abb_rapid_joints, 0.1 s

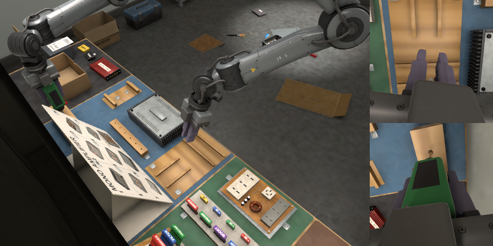R joints 19 0 2 70 -35 -88 -55, 529 -212 204, 0 2 -100, 100 -2 0, 46. L joints -19 39 -38 108 -4 -52 45, 276 209 133, 34 -7 -94, -20 -98 0, 17. Torso joints 767. Base. Camera 645 677 868, -40 -53 -75, -74 66 -7
T_ROB_R: MoveAbsJ [19.3,0.4,1.8,69.6,-35.3,-88.4,-55.5], vmax, fine, tool0;
T_ROB_R: g_MoveTo 46.2;
T_ROB_L: MoveAbsJ [-19.4,39.2,-38.0,107.9,-3.7,-51.7,44.5], vmax, fine, tool0;
T_ROB_L: g_MoveTo 17.1;
Set_torso [767.3];
Set_base [0.0,0.0,0.0];

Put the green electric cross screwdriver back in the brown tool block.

T_ROB_R: MoveAbsJ [20.1,2.3,-1.3,64.4,-33.5,-83.2,-55.2], vmax, fine, tool0;
T_ROB_R: g_MoveTo 36.8;
Set_base [0.0,-0.1,0.0];
